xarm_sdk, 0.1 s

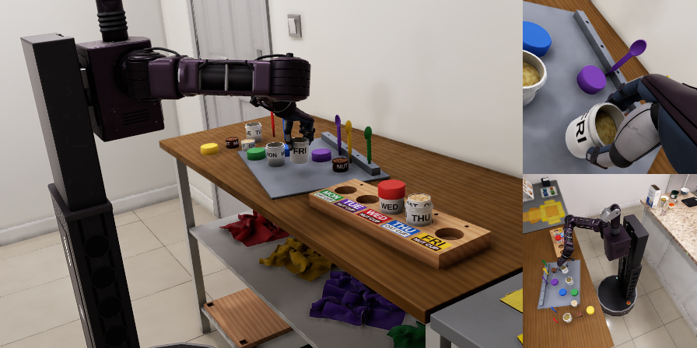R 481 -91 95, 0 0 -100, 98 21 0, 46, tips 12 9 104, 20 67 105, 5 68 105, -8 36 47, -18 35 43. Base. Camera -275 -1372 549, 42 84 -34, 88 -47 -9
arm.set_servo_cartesian([480.8, -91.4, 95.0, 179.8, 0.2, 102.1])
arm.set_gripper_position(485)
arm.move_thumb(12.2, 8.9, 104.2)
arm.move_index(20.2, 67.4, 105.2)
arm.move_middle(5.0, 67.6, 105.2)
arm.move_ring(-8.2, 35.8, 47.3)
arm.move_little(-18.2, 34.7, 42.8)
base.move(0.0, 0.0, 0.0)

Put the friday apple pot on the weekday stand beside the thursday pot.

arm.set_servo_cartesian([481.0, -94.2, 115.5, 179.8, 0.2, 102.1])
arm.set_gripper_position(330)
arm.move_thumb(12.9, 24.0, 102.4)
arm.move_index(19.6, 59.0, 104.2)
arm.move_middle(5.0, 59.5, 103.0)
arm.move_ring(-8.2, 36.0, 47.0)
arm.move_little(-17.9, 34.8, 42.8)
base.move(0.2, -0.1, 0.0)
